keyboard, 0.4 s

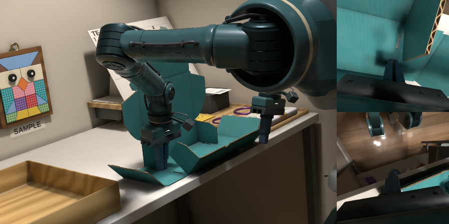R 218 462 1478, -24 96 -14, -64 -26 -73, 0. L -75 477 1398, -10 99 9, -68 0 -73, 4. Base. Camera 1273, -3 23 97, 99 12 0

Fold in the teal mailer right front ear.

R> d3 f1 w1 L> x1
